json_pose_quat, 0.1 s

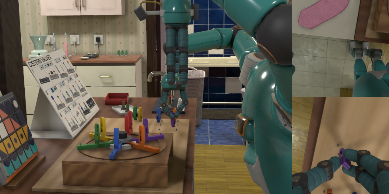R 348 -373 71, -1 0 -100, 96 27 -1, 1, tips 0 -7 145, 12 12 147, -12 10 146. L 345 296 324, 0 0 -100, 0 -100 0, 126, tips 0 75 145, 12 -74 147, -12 -74 147. Base. Camera 353 1223 466, 6 -98 -20, -100 -6 -2
{"right": {"position": [0.348, -0.373, 0.071], "rotation": [0.003, -0.603, -0.797, 0.003], "gripper": 0.001, "thumb": [0.000, -0.007, 0.145], "index": [0.012, 0.012, 0.147], "middle": [-0.012, 0.010, 0.146]}, "left": {"position": [0.345, 0.296, 0.324], "rotation": [0.001, 1.000, 0.001, 0.001], "gripper": 0.126, "thumb": [0.000, 0.075, 0.145], "index": [0.012, -0.074, 0.147], "middle": [-0.012, -0.074, 0.147]}, "base": [0.000, 0.000, 0.000]}

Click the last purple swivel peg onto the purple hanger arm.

{"right": {"position": [0.348, -0.374, 0.090], "rotation": [0.003, -0.603, -0.797, 0.004], "gripper": 0.000, "thumb": [0.000, 0.011, 0.135], "index": [0.012, -0.003, 0.140], "middle": [-0.012, -0.003, 0.141]}}
